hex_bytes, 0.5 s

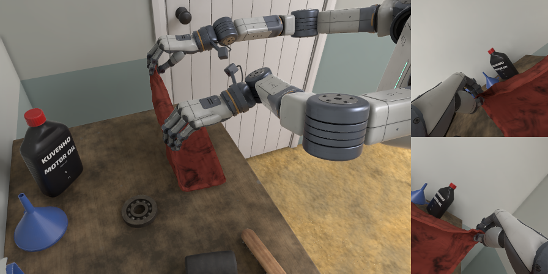R -137 479 795, -59 80 -12, -78 -60 -17, 0, tips 16 44 125, 22 59 126, 3 55 126, -13 48 122, -28 50 109. L -63 495 532, -48 86 -16, 81 51 28, 3, tips 16 -47 122, 21 -66 125, 4 -65 124, -13 -62 121, -28 -64 109. Camera 661, 0 67 74, 100 0 0

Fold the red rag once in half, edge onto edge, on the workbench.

7F867CAC982781B7EBFFF8008008008008008008008008008008008008008008008048D0A8C800800800FFF800800800800800800800800800800800800800800800
